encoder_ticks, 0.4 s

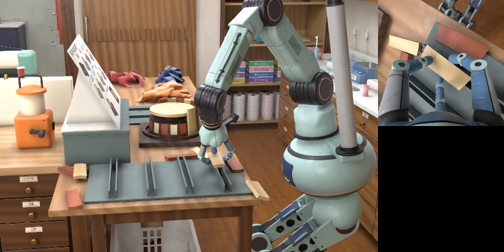R joints -41 27 104 -24 67 -38, 318 210 46, -12 -45 -89, -11 89 -44, 39, tips 0 -27 145, 25 12 146, -26 11 145. Torso joints 180. Base. Camera 464 1737 633, -4 -95 -30, -100 4 0
1581,2357,3228,1778,2811,1611,39,0,-27,145,25,12,146,-26,11,145,180,0,0,2048

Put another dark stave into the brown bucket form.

1582,2357,3228,1778,2811,1610,61,0,-38,146,33,19,146,-34,20,146,180,0,0,2048
